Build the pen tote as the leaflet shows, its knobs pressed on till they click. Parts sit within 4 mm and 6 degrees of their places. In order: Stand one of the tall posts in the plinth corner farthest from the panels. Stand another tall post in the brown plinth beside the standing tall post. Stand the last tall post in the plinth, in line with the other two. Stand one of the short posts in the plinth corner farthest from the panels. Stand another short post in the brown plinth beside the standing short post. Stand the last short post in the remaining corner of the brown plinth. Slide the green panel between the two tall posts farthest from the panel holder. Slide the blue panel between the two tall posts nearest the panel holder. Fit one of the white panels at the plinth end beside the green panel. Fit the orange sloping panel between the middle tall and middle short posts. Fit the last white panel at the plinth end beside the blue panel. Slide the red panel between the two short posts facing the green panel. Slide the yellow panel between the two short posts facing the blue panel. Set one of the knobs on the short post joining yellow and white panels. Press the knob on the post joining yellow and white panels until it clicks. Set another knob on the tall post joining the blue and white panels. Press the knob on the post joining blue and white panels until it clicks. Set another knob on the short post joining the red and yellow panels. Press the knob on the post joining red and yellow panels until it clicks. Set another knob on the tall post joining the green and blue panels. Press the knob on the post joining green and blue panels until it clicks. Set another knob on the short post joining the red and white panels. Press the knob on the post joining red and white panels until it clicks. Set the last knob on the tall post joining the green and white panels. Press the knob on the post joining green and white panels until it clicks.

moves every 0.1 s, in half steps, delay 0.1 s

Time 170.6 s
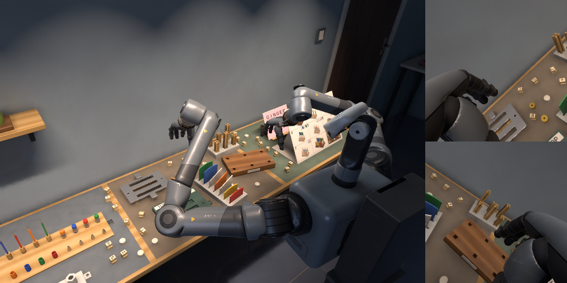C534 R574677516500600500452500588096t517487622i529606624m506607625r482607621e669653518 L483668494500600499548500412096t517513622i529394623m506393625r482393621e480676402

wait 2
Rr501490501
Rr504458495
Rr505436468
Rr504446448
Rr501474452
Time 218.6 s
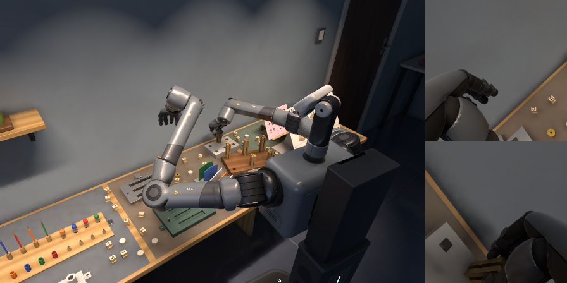C534 R518728604526594522436499577015t516529623i525561624m506560624r487540563e604670541 L468668520500600499548499412096t517513622i529394623m506393625r482393621e466675428

R500450497t503521493r500500497
R504440484
R510434468500502500500r500501497
R517430446500508500500t503523493i499487496m500489495
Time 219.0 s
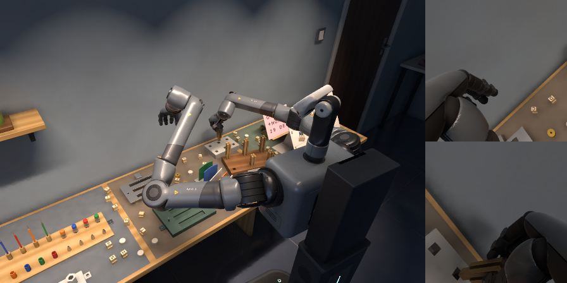C534 R519718602525594522436499577016t517528623i525562625m506560624r487540559e606666542 L468668520500600499548499412096t517513622i529394623m506393625r482393621e466675428

R523430429500512497500t503526491i499485495m500487494
R524430422500514497500t503529489i499483494m500486493r500501499e525476509
R526432418499516499500t504530488m500485493r500502499e521474507
R526434415499518499500e514470503
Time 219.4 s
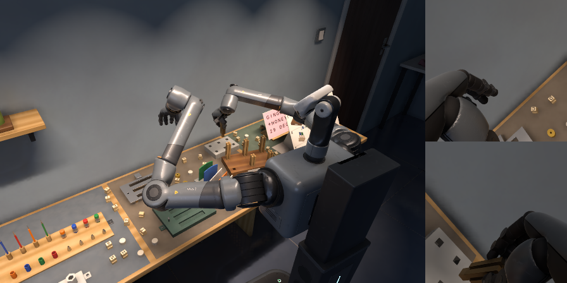C534 R523703589527594521442499581016t517529623i525562625m506560624r487541557e613660545 L468668520500600499548499412096t517513622i529394623m506393625r482393621e466675428

R527436414499516499500
R529450410499514499500
R527472408499512499500
R526516415500510497500
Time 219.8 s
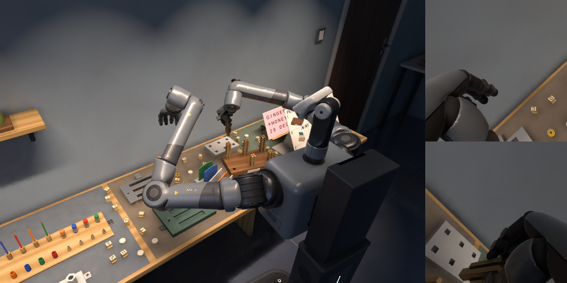C534 R529691570529594517451499587015t517529623i525562625m506560624r486543556e617654546 L468668520500600499548499412096t517513622i529394623m506393625r482393621e466676429

R523558424499508499500e501508501
R520586435497508497500e496520501
R519590442499510499500e490516499
R516592448499508499500t504527490i499484494m500487494e486512497
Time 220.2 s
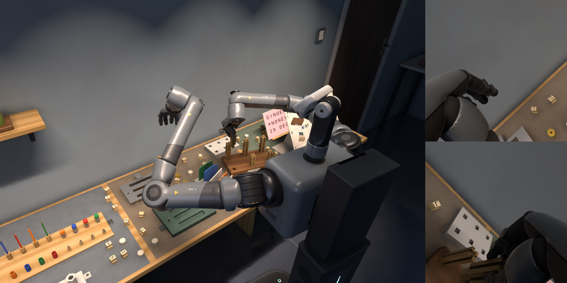C534 R534700554531594516457499590015t517529623i525562625m506560624r486543556e617655546 L468668520500600499548500412096t517513622i529394623m506393625r482393621e466675428

R514586458499506499500t503522493i499486495m500489495e489522500
R507564473t503525491i499485494m500488494
R503546486t503524492i499486495
R501522496t503523492m500489495
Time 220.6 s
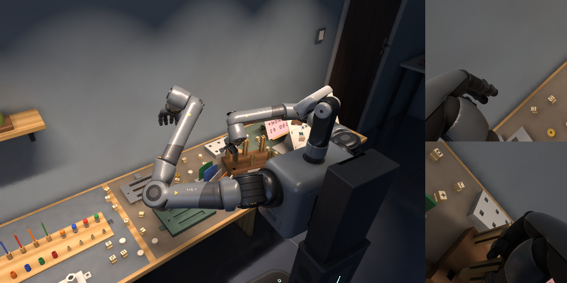C534 R537718545533593514461500592016t517528623i525562625m506560624r486543556e615659546 L468668520500600499548499412096t517513622i529394623m506393625r482393621e466676428

Rt502521493i499487495m500490495
hold
hold
hold
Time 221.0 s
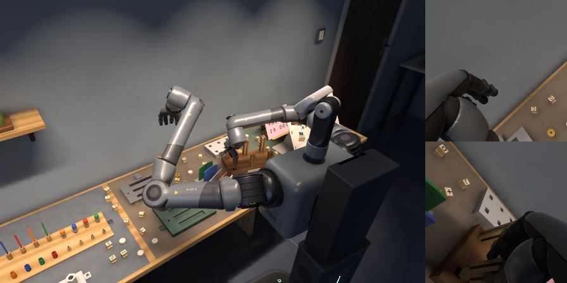C534 R537721545533593514461500592016t517528623i525561625m506560624r486543556e614660546 L468668520500600499548500412096t517513622i529394623m506393625r482393621e466676428

hold
R499504501
R496508501500496500500
R494510500
R497510500
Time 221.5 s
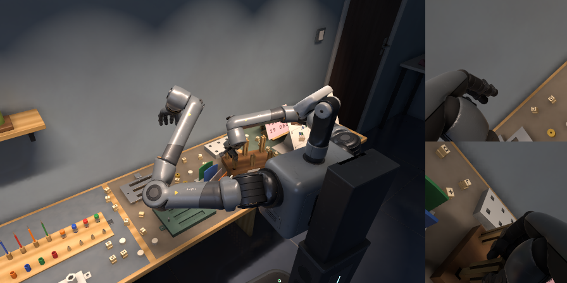C534 R537722545533593514460500592016t517528623i525561625m506560624r486543556e614661545 L468668520500600499548499412096t517513622i529394623m506393625r482393621e466676428

R499510499
R500510500500500503500
R501512499
R504512499501500504500
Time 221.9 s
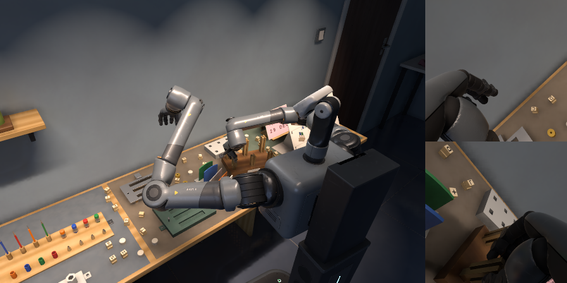C534 R536724545532594514460500592016t517528623i525561625m506560624r486543556e614662545 L468668520500600499548500412096t517513622i529394623m506393625r482393621e466676428

R504512499
R503510500500500503500
R501510499
R500510500
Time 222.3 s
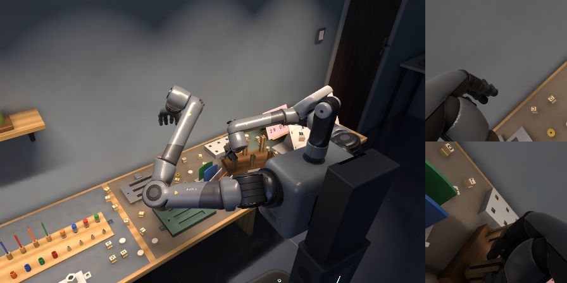C534 R537727545530594515460499592016t517528623i525561624m506560624r486543556e615663546 L468668520500600499548500412096t517513622i529394623m506393625r482393621e466676428

R500512500
R500512500
hold
Rt503523493
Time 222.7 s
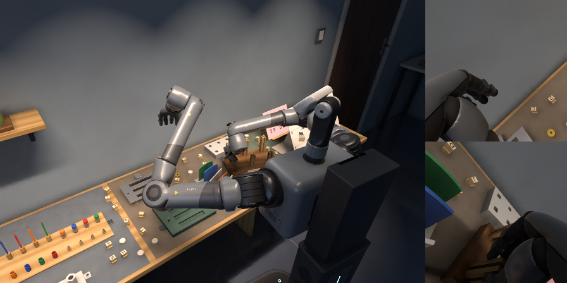C534 R537729545530594515460498592016t516528623i525561624m506560624r486543556e615664545 L468668520500600499548500412096t517513622i529394623m506393625r482393621e466676428

Rt504526491i499486495m500488495
Rt504529489i499484494m500487494
Rt504527491i499486495m500488495
Rt502511497i500494498m500495498
Rt500499500i500501500m500501500
R501500499t500499500i500501500
Rt500498500i500502500m500502500
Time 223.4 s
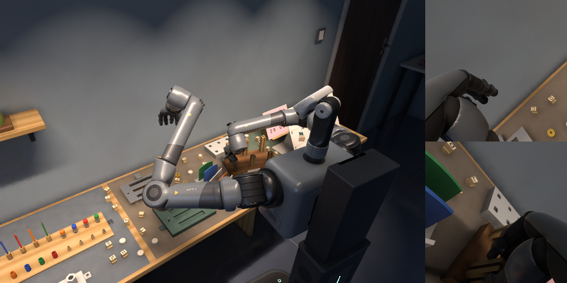C534 R537729545530594515460498592018t516527623i525563625m506561625r486543556e615664545 L468668520500600499548500412096t517513622i529394623m506393625r482393621e466676428

R500496500t500498500i500502500m500502500
R500490500t500496500i500505500m500505500
R500486500t500494500i501508500m500509500r500499505
R500484500t500496500
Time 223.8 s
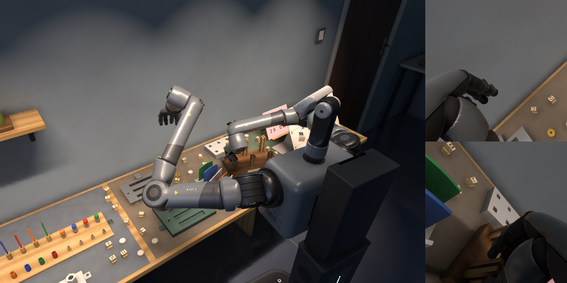C534 R537728545530594515460499592025t516524623i525566625m506565624r486543556e615664546 L468668520500600499548499412096t517513622i529394623m506393625r482393621e466676428

R497474500t501499500i500504500r500499505
R493462499r500499505
R476458490499496501500r500499505
R456462484497490506500r500499504e480492497
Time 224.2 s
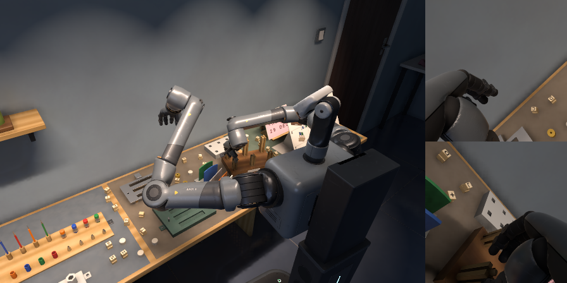C534 R536721544529594515459499591033t517522623i526572625m506572625r487541563e615661546 L468668520500600499548499412096t517513622i529394623m506393625r482393621e466676428

R445470479491484511500r500499503e484504496
R442478479489478514500
R443482480486474517500
R445486479486472520500
